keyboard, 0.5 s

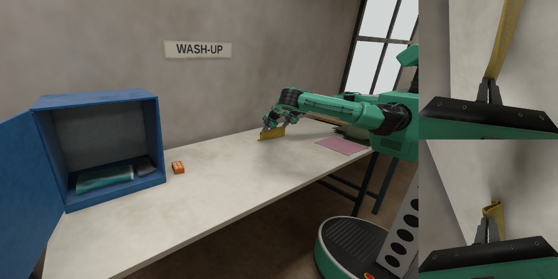R 596 506 1504, -26 87 43, 43 50 -75, 4. L 410 507 1403, -25 87 43, 43 50 -75, 4. Base. Camera 607, 0 38 92, 100 0 0

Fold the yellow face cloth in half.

R> d17 f30 s29 i3 j2 x2 L> d16 f30 s29 i3 j2 x3
